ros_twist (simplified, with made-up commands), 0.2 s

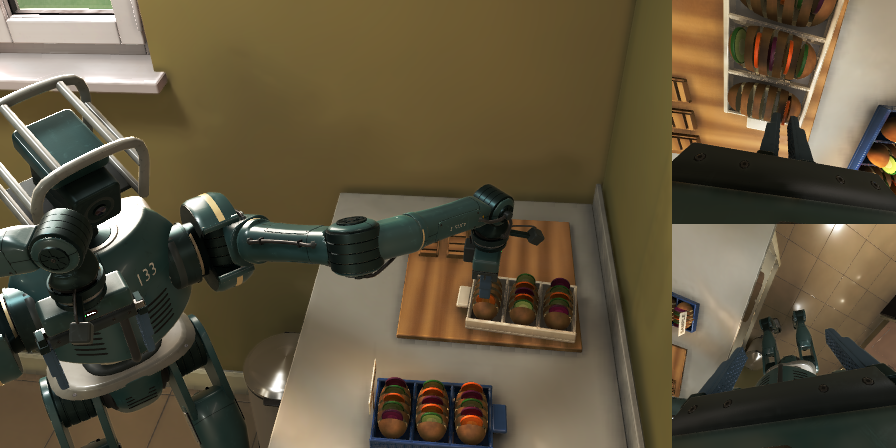R 348 -57 377, 0 0 -100, 0 -100 0, 110. L 295 654 92, -2 1 -100, 70 -71 -2, 12. Base. Camera 1137 -95 1136, -70 36 -62, 50 86 -7

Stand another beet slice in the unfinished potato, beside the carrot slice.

right_twist: {linear: {x: 0.000, y: 0.000, z: 0.000}, angular: {x: 0.00, y: 0.00, z: 0.00}}
right_gripper: {position: 0.110}
left_twist: {linear: {x: -0.121, y: 0.059, z: 0.060}, angular: {x: 0.00, y: 0.00, z: 0.02}}
left_gripper: {position: 0.012}
cmd_vel: {linear: {x: 0.000, y: 0.000}, angular: {z: 0.00}}
